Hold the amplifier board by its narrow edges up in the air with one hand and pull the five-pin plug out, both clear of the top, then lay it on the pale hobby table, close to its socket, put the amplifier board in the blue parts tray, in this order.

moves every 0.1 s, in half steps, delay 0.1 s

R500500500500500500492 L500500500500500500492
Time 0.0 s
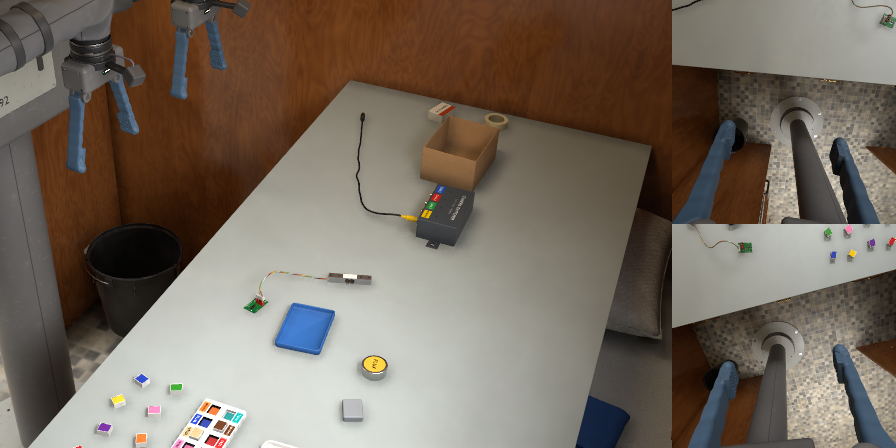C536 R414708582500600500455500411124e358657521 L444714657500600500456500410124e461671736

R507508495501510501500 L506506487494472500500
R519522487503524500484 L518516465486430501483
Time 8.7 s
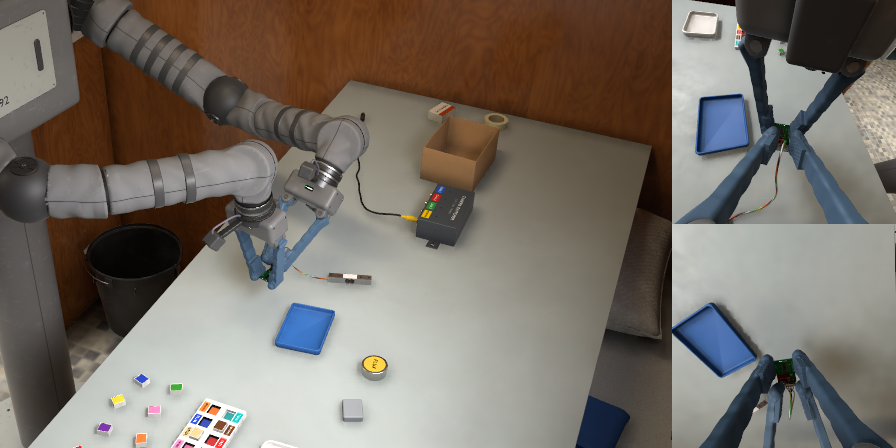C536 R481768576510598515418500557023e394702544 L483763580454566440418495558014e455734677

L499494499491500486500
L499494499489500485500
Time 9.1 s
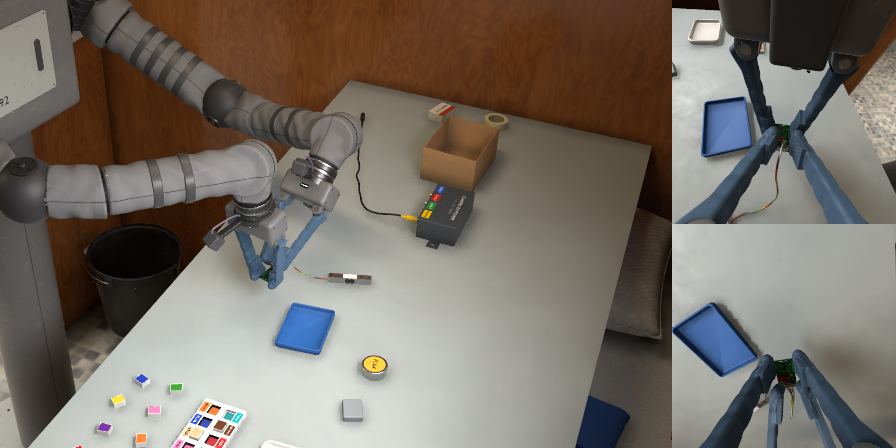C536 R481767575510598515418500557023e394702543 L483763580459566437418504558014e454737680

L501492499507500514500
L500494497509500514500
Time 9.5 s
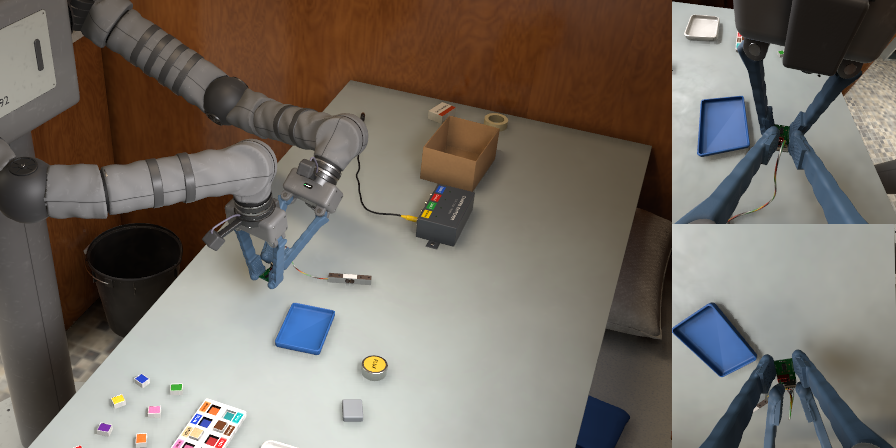C536 R481767575510598515418500557023e394702543 L483762580454566440418496558013e455734678

L499494501491500486500
L500494500491500486500
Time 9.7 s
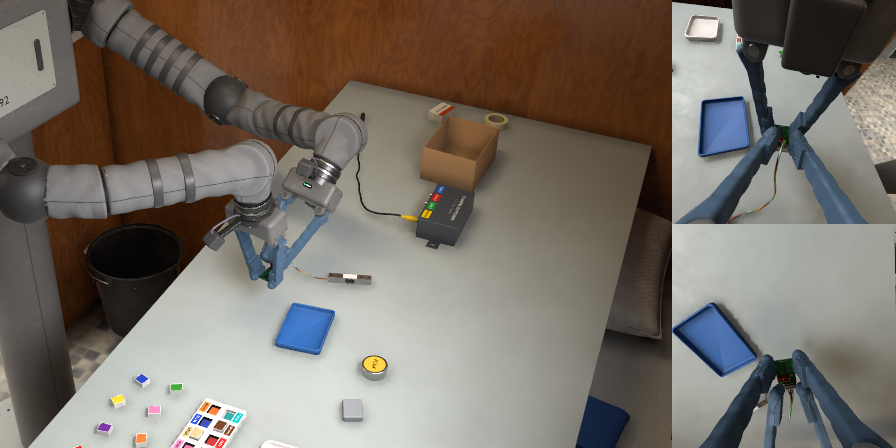C536 R481767575510598515418500557023e394702543 L483762580456566439418499558013e455734678

L500498500497500495500
L500502500503500505500
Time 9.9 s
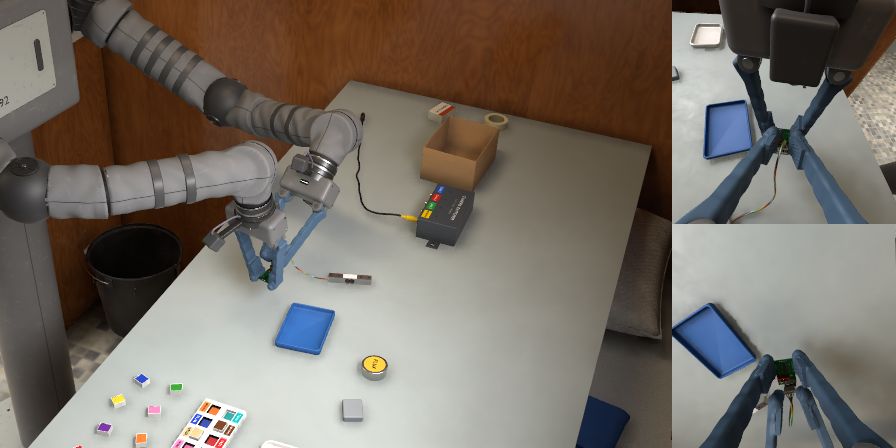C536 R481768576510598514418500557023e394702544 L483761580459566437418504558013e454736680

hold
L500502500503500505500
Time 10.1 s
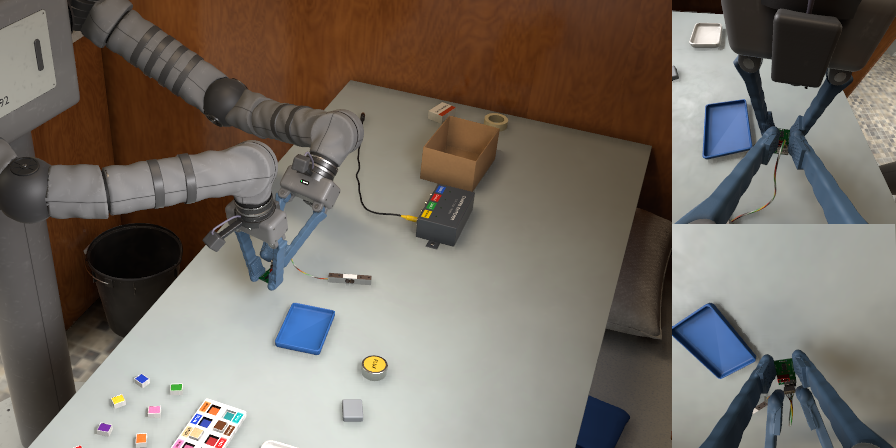C536 R481768576510599514418500557023e394702544 L483761580457566438418502558013e454736680

hold
hold
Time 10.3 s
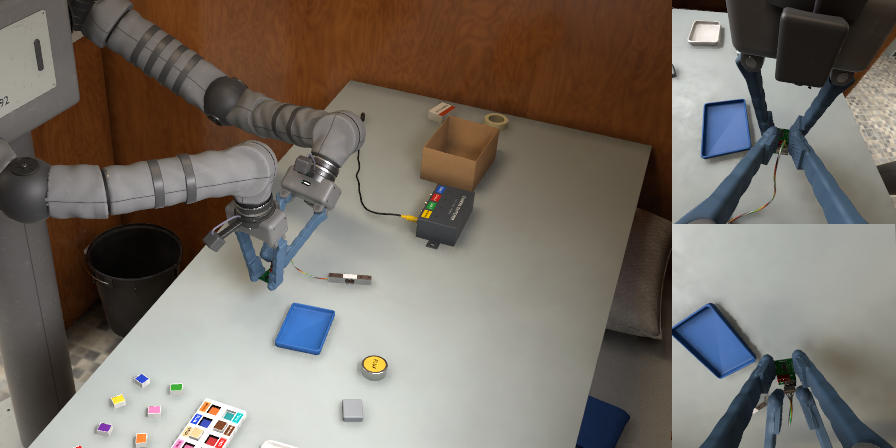C536 R481768576510598514418500557023e394702544 L483761580456565438418500558013e455735679

hold
R489500485 L505496507
R478502467 L509494511
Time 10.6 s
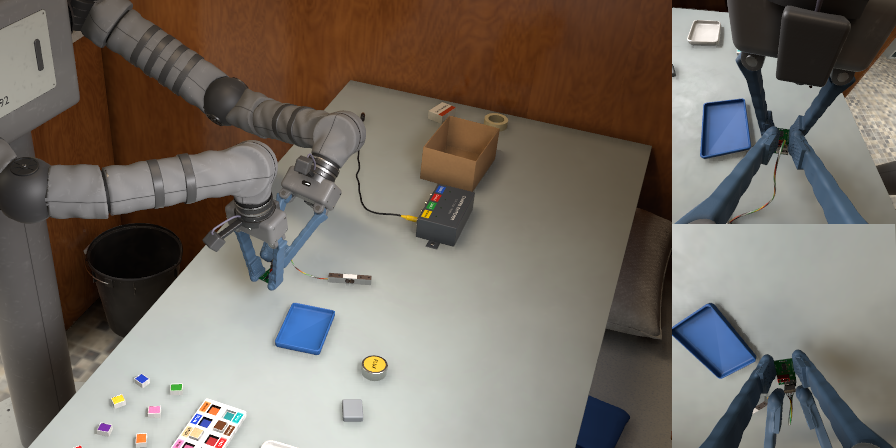C536 R481768576510598514418500557023e394702544 L483761580456565438418500558013e455735679

R469500451 L512502508501500499500
R464498447500496500500 L508518497
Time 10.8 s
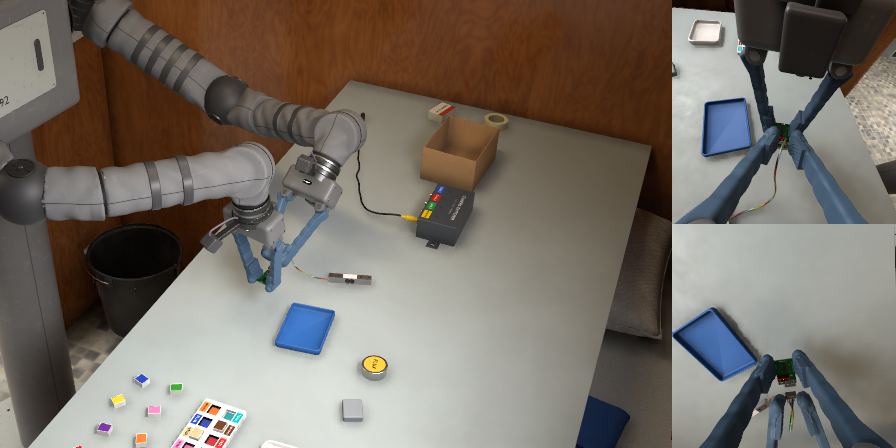C536 R479768573510599514418500557023e392702542 L483761581456565438418500558013e455735680

R466494451499482499500 L500536479504498498500
R472492459497468497500 L488548465504498498500
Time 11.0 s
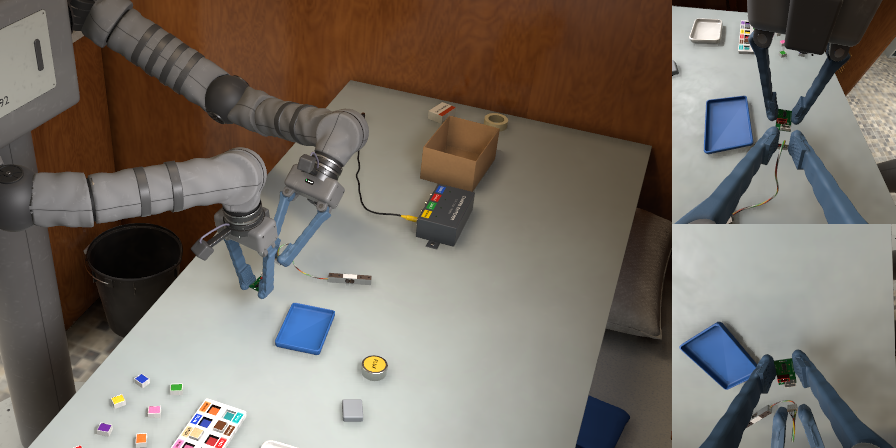C536 R475768567510598514417501556023e387702535 L485763580457566439418500558013e455734678

R483494477497458495500 L482554460504498496500
R492496491497456495500 L484554464504498496500e477516466
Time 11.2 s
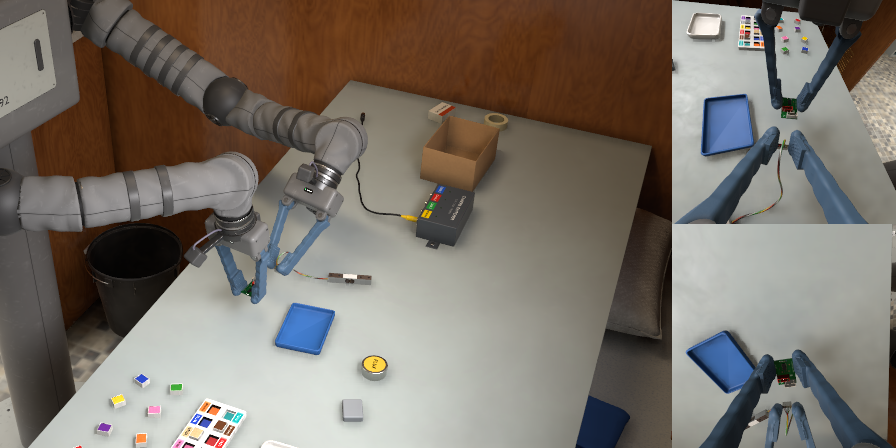C536 R473767565510599514413502549023e386701534 L484766578457567439418499557013e454735677

R499500499495454493500 L487546470
R501500499495454493500 L487540475503498497500
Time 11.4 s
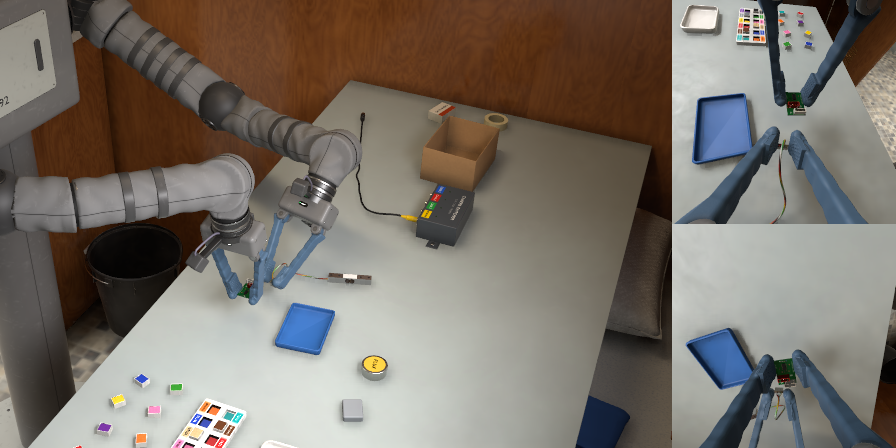C536 R472767563510598515407504537023e385700533 L482771575458568440418500557013e452736674

R500500500495454493500 L490532484
R500498500495458493500 L492524488501500499518
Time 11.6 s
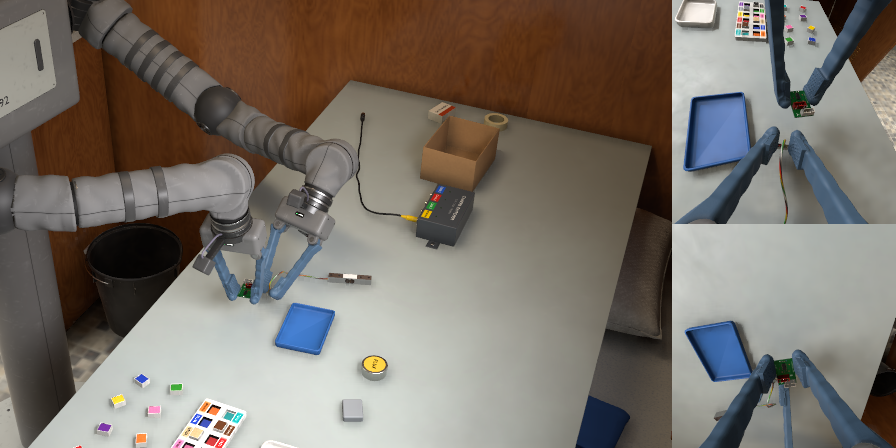C536 R472767563510598514403506523023e385700533 L481775572459569440418500557013e451737671

R500500500497470497500 L497514495
R500500500499486499500
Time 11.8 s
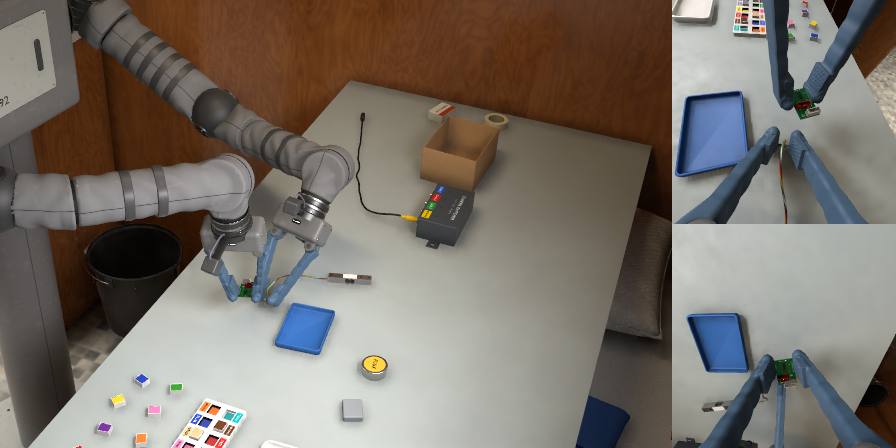C536 R472767563510598514401509509023e385699533 L480777571459569441418500557013e450738670

R500500500
L500500500
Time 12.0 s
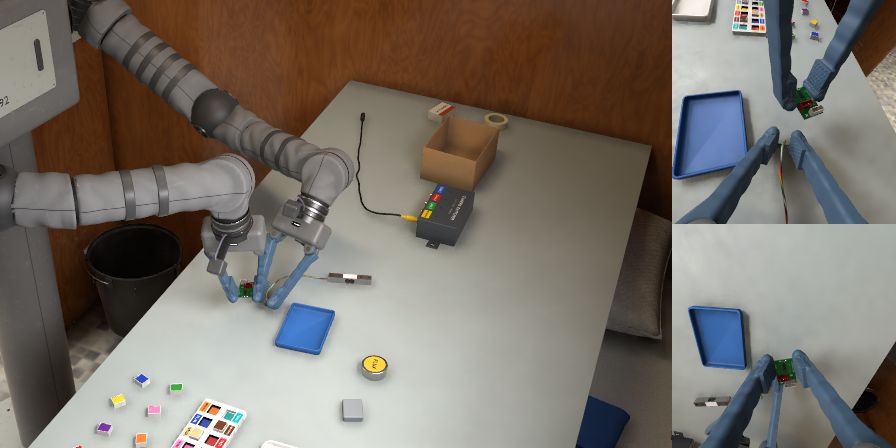C536 R472767563509599514400509503023e386699533 L480778571459569441418500557020e450738670

hold
hold
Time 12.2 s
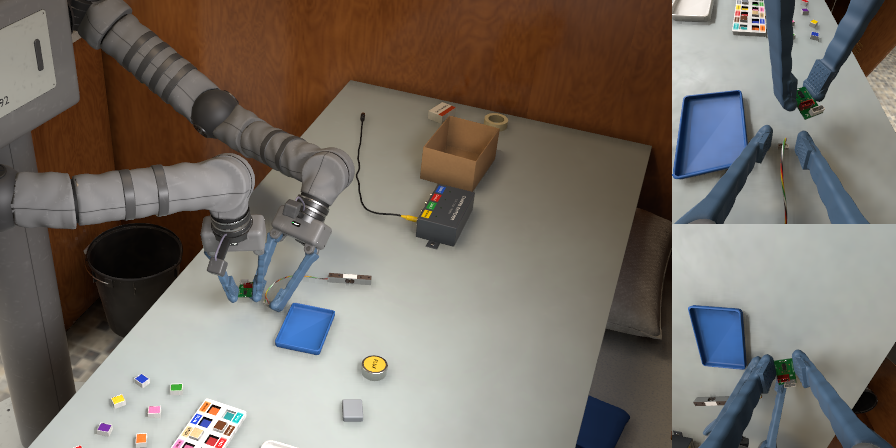C536 R472767563510599514400509503023e385699533 L480778571459569441418500557031e450738670

hold
R514500496493486499500 L507482514
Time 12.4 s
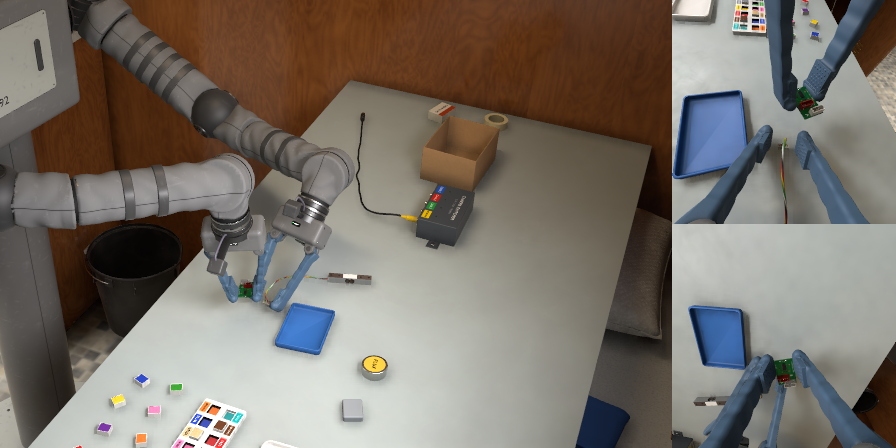C536 R472767563510599514400509503023e385699533 L480778571459569441418500557031e450738670

R529498491487474497500 L515460532
R545496489481466497500 L523440558
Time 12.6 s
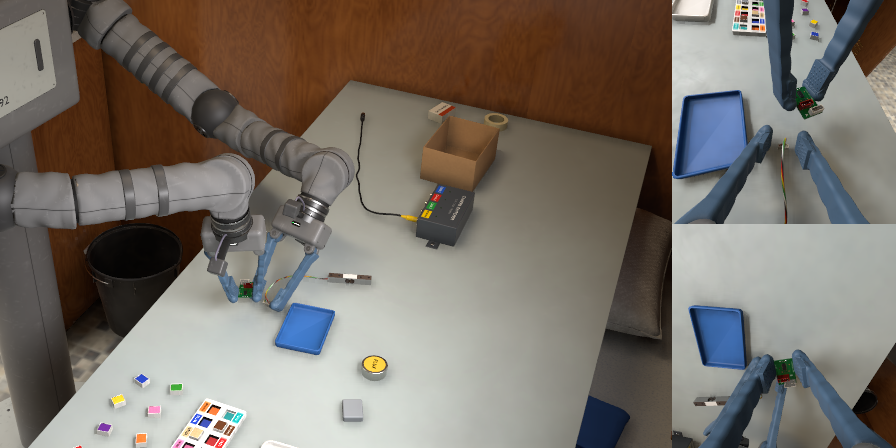C536 R473767563510599514400510501023e386698534 L480777571459569441418500557031e450738671

R552496487481464497500 L524432575
R557498487481464497500 L520432589
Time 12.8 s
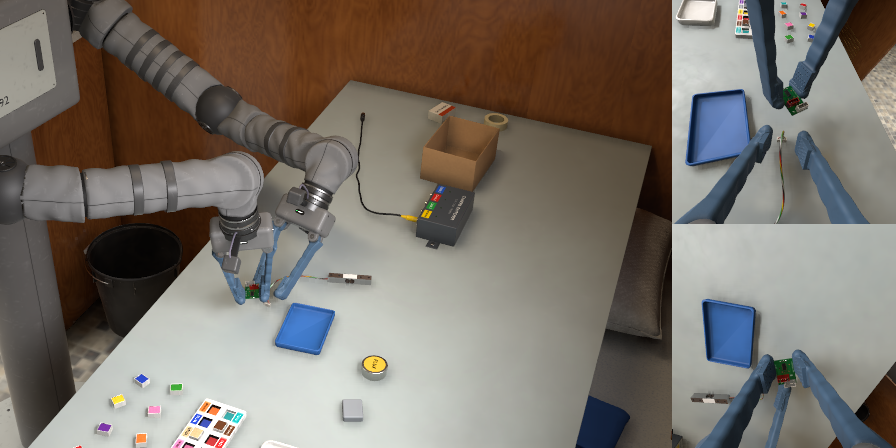C536 R477767562509599509401510490023e389697537 L482772576460570441418500557031e452737675

R560500486480464496500 L516432600500500500539
R557502487480464496500 L512438607e518498585
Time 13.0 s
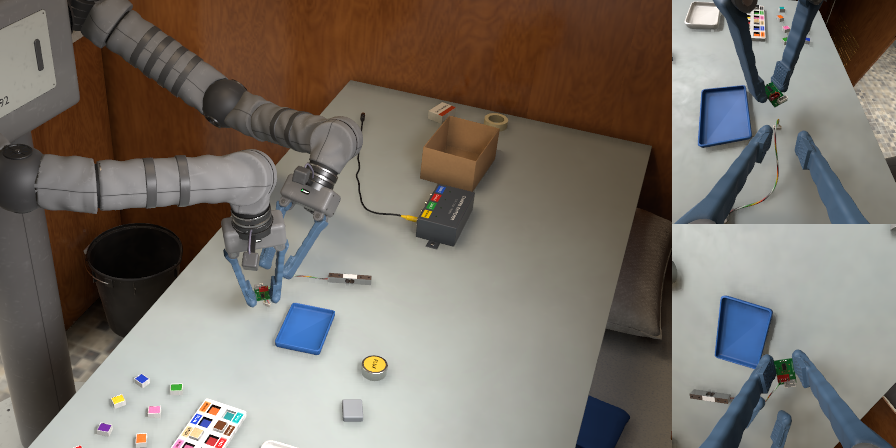C536 R482767561509599505403510478023e394695543 L484766583460570440417501556031e454737682

R554504487480464496500 L511442608500502503500
R550506486480464496500 L508450606500502503500
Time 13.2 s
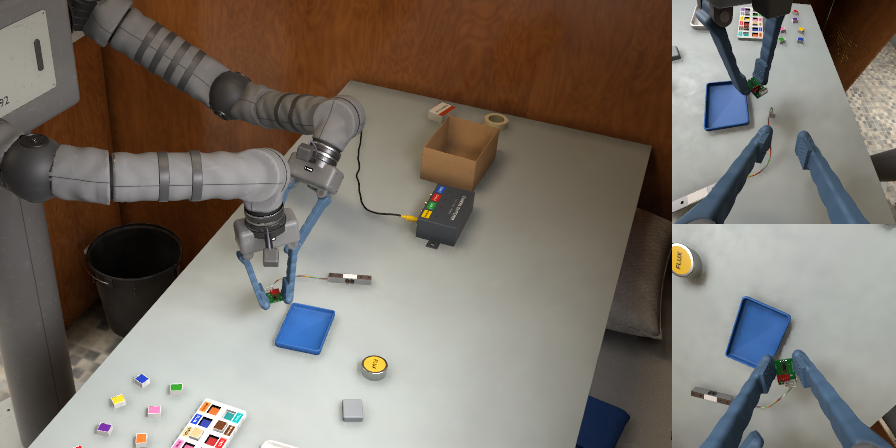C536 R487767560510600500406509466023e398694549 L486760593461570440417501556031e456737690

R546508487480462496500 L505454603
R541512490480462496500 L503462593
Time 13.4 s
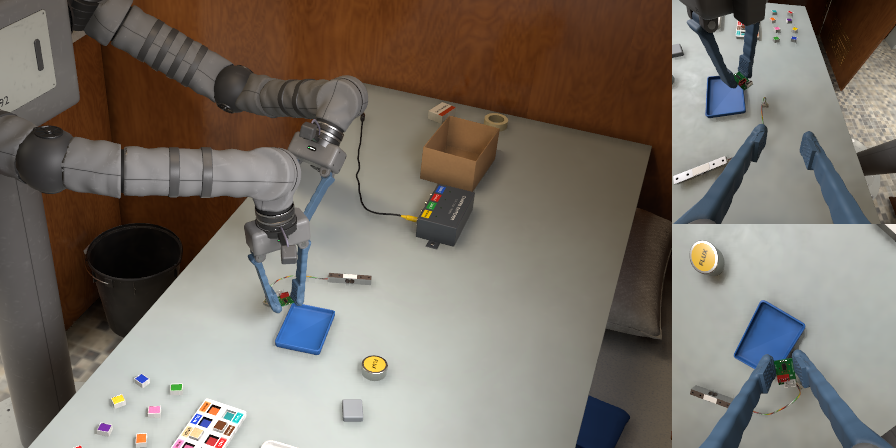C536 R491767558511599496411508455023e401694555 L486755602460570440417501556058e457737698

R535516491480464496500 L501470578
R528518493481464497500 L502482549
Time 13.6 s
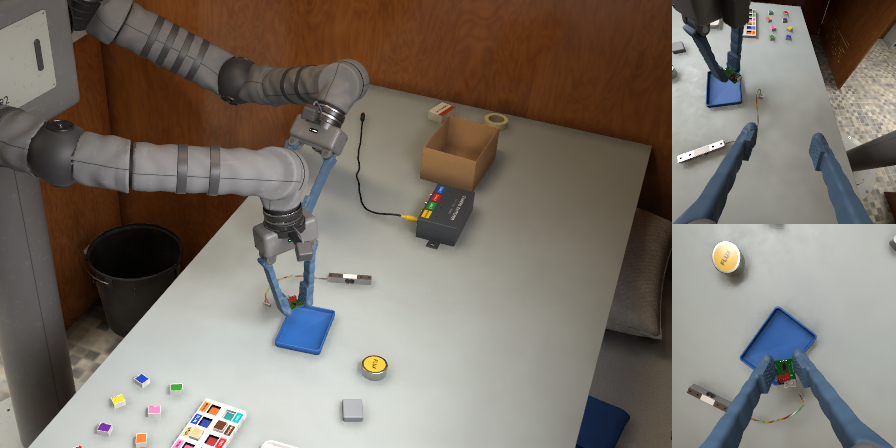C536 R495768557513599491417506444023e404695560 L487751611460570440417501556070e458736705

R522520493481466497500
R514520496487476497500
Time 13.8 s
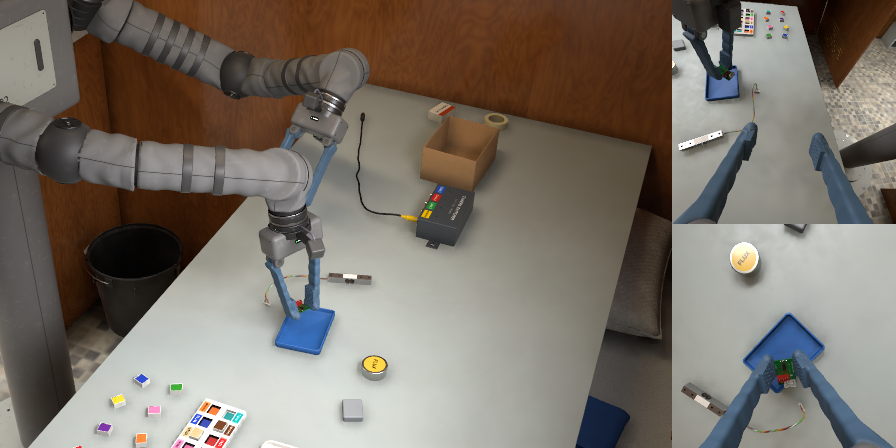C536 R498770557515598487424503435023e405696563 L487749617460570440417500556070e458735710

R508518497 L500500500
hold
